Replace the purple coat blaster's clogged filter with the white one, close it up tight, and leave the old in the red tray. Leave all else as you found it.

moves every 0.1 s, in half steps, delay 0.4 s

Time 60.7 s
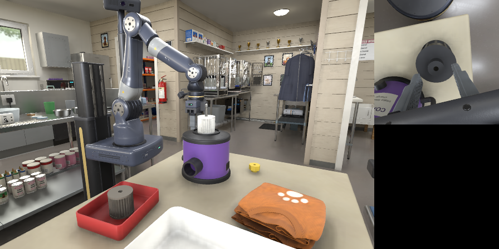C512 R515555452500600500544500590048e455444481

hold
R499498502500500500460
R500498500500500500460
R500498500500500500460
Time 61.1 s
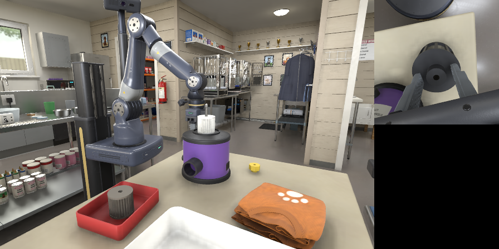C512 R515560452500600500544500590047e458445480

R498500499500500500467
hold
hold
hold
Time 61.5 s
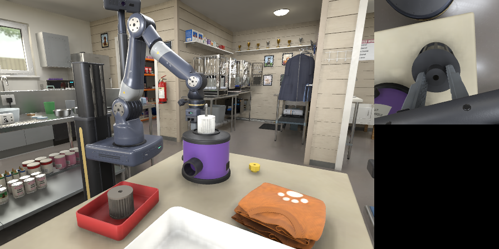C512 R515560452500600500544500590029e458445480

hold
R500472500
R500440500
R500414496
R500402491500502500500
R503398486500504500500
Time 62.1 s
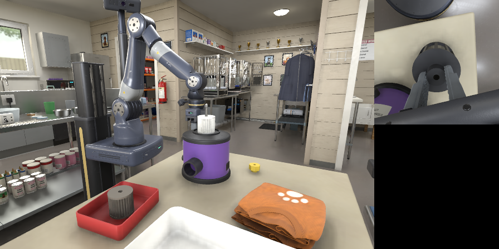C512 R515558452499600500544500590028e457445480

R502400481500506500500
R504402473500508500500
R503402466500508500500
R505408458500510500500
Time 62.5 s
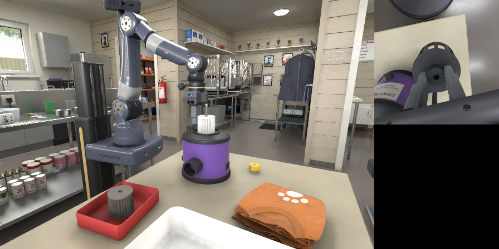C512 R515537451500600500545500589028e447442485

R507410448500512500500
R509420440500512500500
R509428431500514500500
R511440418500516500500
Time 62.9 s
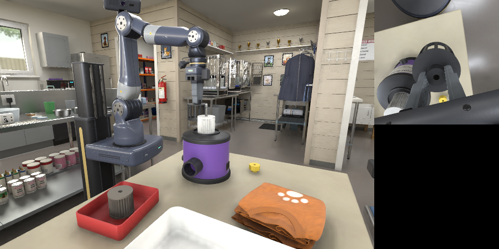C512 R516516444500600500551500586028e444442485

R512452410499518502500
R512472406499518502500
R512490406500516500500
R508512428498510499500
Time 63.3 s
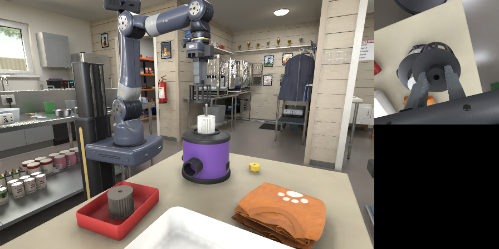C512 R518499429500600500560500580028e451444479

R504526455498506499500
R501520480
hold
hold
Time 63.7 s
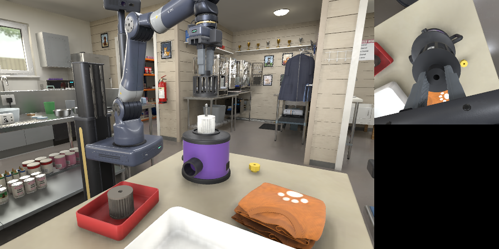C512 R521497410500600500568500573028e460448467

hold
hold
R499524502
R499550502
R497562501
